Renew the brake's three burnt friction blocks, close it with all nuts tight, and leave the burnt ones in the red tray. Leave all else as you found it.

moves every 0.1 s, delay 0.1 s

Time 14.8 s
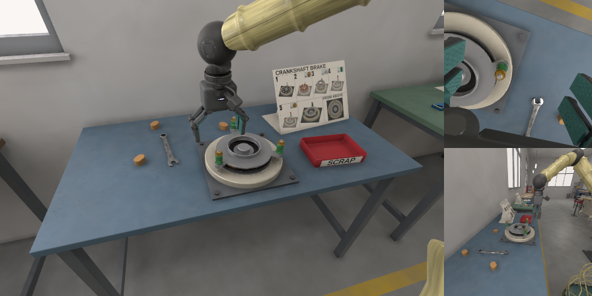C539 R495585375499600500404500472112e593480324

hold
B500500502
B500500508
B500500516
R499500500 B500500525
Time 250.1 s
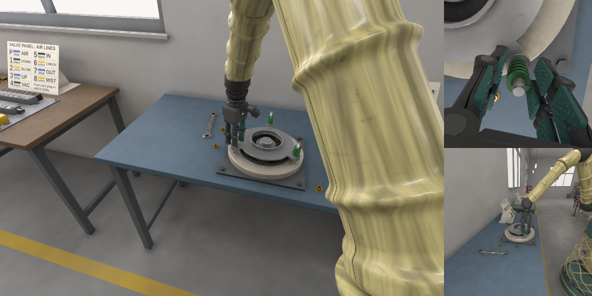C539 R510623421500600500441500419034e516484333

R500494499
R500486500
R500476500
R500467500
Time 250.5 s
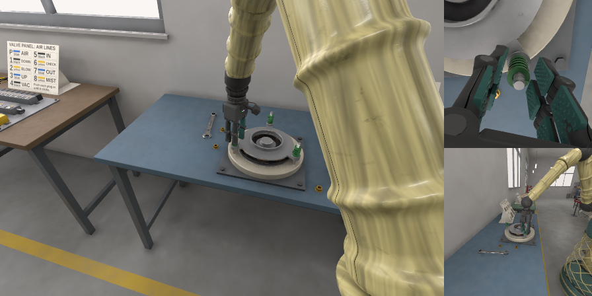C539 R510619421500600500441500419034e516482332

R496469503500494500503
R491481509500483500500
R484494518499470500500e512506512
R478500526499459500500e517513521
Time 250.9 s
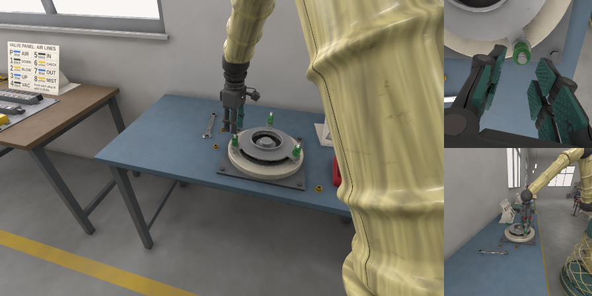C539 R507608424500600500456500410037e519478328

R474501530500452500500e521518526
R474500530500450500500e522520528
R475502528500452501500e519522528
R476507527500454501500
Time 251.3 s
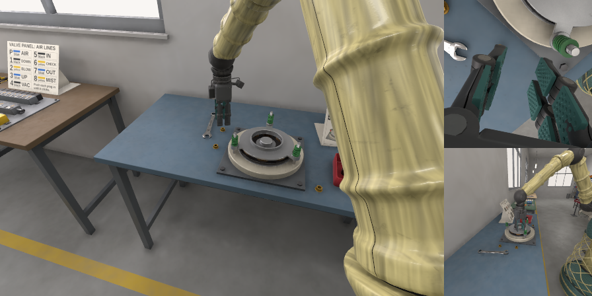C539 R496608436500600500524500403037e526485338

R481520521500464500500
R489535512500479500500
R495547505501491501500
R498551501
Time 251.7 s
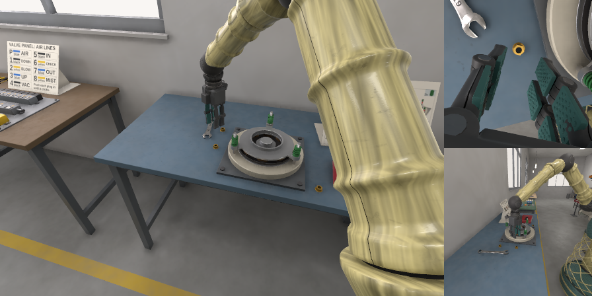C539 R490619444501600499564499423037e530497349

R500546499
R500534499
R500519499
R500507498500500500500
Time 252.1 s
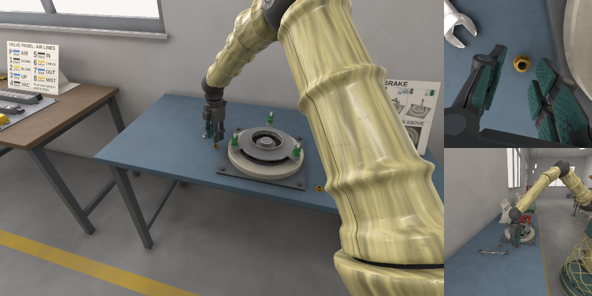C539 R490636444500600500565500424037e529506356

hold
hold
hold
R500504499
R500508497500499500500
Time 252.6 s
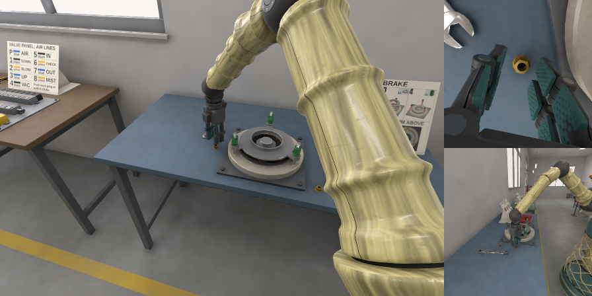C539 R490637444500600500565500424037e529507357

R501513495
R501516495500499500500
R501514497
R500510499
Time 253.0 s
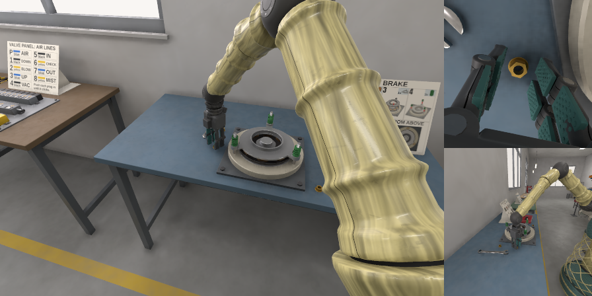C539 R490643442500600500566500425037e529509358

R500505500
hold
hold
R500499500500500500462
hold
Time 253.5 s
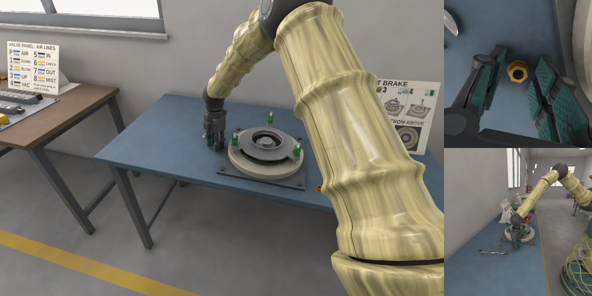C539 R490645442500600500566500425037e529510359

hold
hold
hold
hold
R499492499500497500500e498495496
